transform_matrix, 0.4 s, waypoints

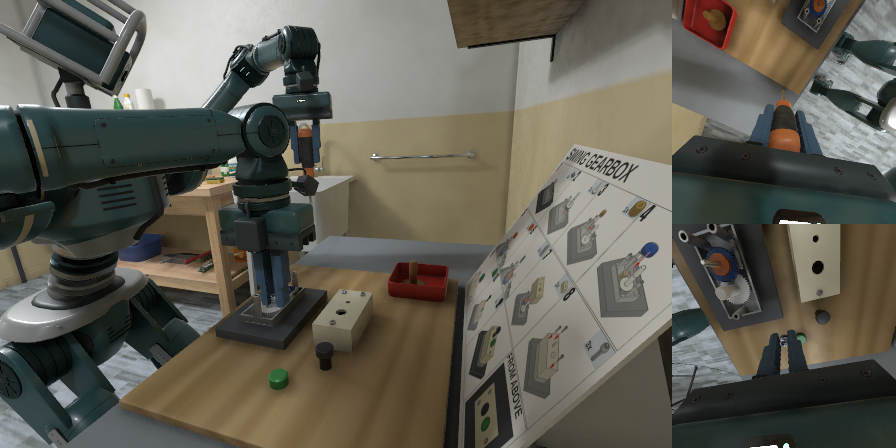R 470 -196 953, 0 0 -100, 99 -17 0, 11. L 442 101 1109, 0 -2 -100, -99 -13 0, 29. Base. Camera 641 -580 1159, -20 94 -26, 98 20 -6
right matrix: 0.168 0.986 -0.002 0.470 0.986 -0.168 -0.001 -0.196 -0.001 -0.002 -1.000 0.953; gripper: 0.011
left matrix: 0.131 -0.991 0.000 0.442 -0.991 -0.131 -0.021 0.101 0.020 0.003 -1.000 1.109; gripper: 0.029
base: 0.000 0.000 0.000

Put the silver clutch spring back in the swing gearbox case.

right matrix: 0.169 0.986 -0.007 0.437 0.986 -0.169 -0.001 -0.110 -0.002 -0.007 -1.000 0.968; gripper: 0.000
left matrix: 0.131 -0.991 0.000 0.442 -0.991 -0.131 -0.021 0.100 0.021 0.003 -1.000 1.109; gripper: 0.001
base: 0.000 0.000 0.001
